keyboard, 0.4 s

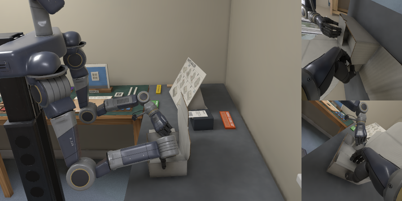R 20 677 911, 0 97 24, 2 -24 97, 47, tips 15 15 124, 21 77 125, 4 77 125, -13 78 122, -27 80 109. L 57 702 1131, 61 79 0, -3 2 100, 0, tips 18 -37 107, 19 -51 108, 6 -45 62, -10 -43 56, -22 -42 51. Base. Camera 749, -2 40 92, 100 5 0

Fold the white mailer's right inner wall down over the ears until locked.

R> f1 k2 x1
